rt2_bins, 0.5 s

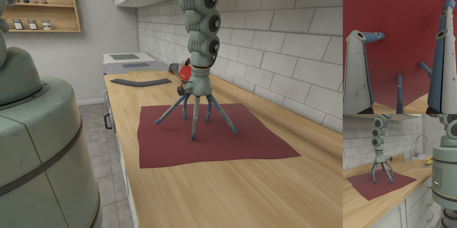R 467 -234 911, 1 0 -100, 98 22 1, 135, tips 0 -76 191, 135 -44 168, 42 58 192, -43 60 192, -138 -45 166. Camera -98 -367 1261, 82 33 -47, 39 -92 3

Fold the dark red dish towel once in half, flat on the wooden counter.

0 156 170 131 127 128 123 64 128 129 129 128 128 128 129 129 128 128 128 128 128 128 128
